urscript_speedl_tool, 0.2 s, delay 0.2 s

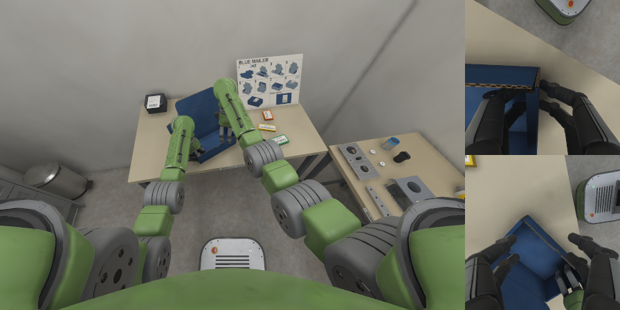R -26 630 529, 0 100 0, -12 0 -99, 82, tips 18 -49 147, 18 49 147, -18 49 147, -18 -49 147. L -205 746 456, 0 100 0, -80 0 -60, 4, tips 18 1 143, 18 -20 144, -18 -20 144, -18 0 141. Base. Head 0 57. Camera 1569, 0 84 54, 100 0 0

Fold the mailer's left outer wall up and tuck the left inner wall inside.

speedl(in_tool([0.000, 0.000, 0.000, 0.00, 0.00, 0.00]), a=5) # right
rq_move(89) # right
set_thumb([0.000, 0.000, 0.000]) # right
set_index([0.000, 0.000, 0.000]) # right
set_middle([0.000, 0.000, 0.000]) # right
set_ring([0.000, 0.000, 0.000]) # right
speedl(in_tool([0.000, 0.000, 0.000, 0.00, 0.00, 0.00]), a=5) # left
rq_move(255) # left
set_thumb([0.000, 0.000, 0.000]) # left
set_index([0.000, 0.000, 0.000]) # left
set_middle([0.000, 0.000, 0.000]) # left
set_ring([0.000, 0.000, 0.000]) # left
set_base([0.000, 0.000, 0.00])
set_head([0.00, 0.00])
